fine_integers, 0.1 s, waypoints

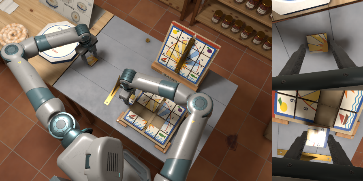R 422 195 80, 0 0 -100, -98 -19 0, 57. L 474 551 40, 0 0 -100, 100 3 0, 68. Base. Camera 60 -145 1407, 29 24 -93, 65 -76 1
42216,19532,7977,24227,-19986,60,5698,47364,55141,3998,21887,22536,-14,6799,0,0,0

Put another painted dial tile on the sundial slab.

41997,17524,7976,17545,-26020,58,4711,47380,55213,4003,21897,22557,-67,6799,4,2,2
